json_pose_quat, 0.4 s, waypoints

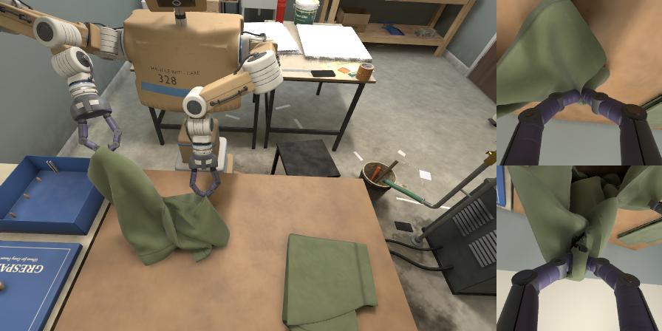R 481 -136 1142, 62 35 -70, -48 88 0, 0, tips 0 -11 144, 0 6 142. L 470 106 938, 47 4 -88, -20 98 -6, 0, tips 0 10 143, 0 -6 142. Base. Camera 936 232 1630, -66 2 -75, -2 100 4
{"right": {"position": [0.481, -0.136, 1.142], "rotation": [0.372, -0.230, 0.894, 0.098], "gripper": 0.000, "thumb": [0.000, -0.011, 0.144], "index": [0.000, 0.006, 0.142]}, "left": {"position": [0.470, 0.106, 0.938], "rotation": [0.241, -0.104, 0.965, -0.007], "gripper": 0.000, "thumb": [0.000, 0.010, 0.143], "index": [0.000, -0.006, 0.142]}, "base": [0.000, 0.000, 0.000]}

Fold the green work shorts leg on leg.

{"right": {"rotation": [0.371, -0.228, 0.895, 0.094], "thumb": [0.000, 0.012, 0.131], "index": [0.000, -0.022, 0.126]}, "left": {"position": [0.470, 0.106, 0.942], "rotation": [0.242, -0.101, 0.965, -0.007], "thumb": [0.000, -0.011, 0.132], "index": [0.000, 0.022, 0.125]}, "base": [0.000, 0.001, 0.000]}
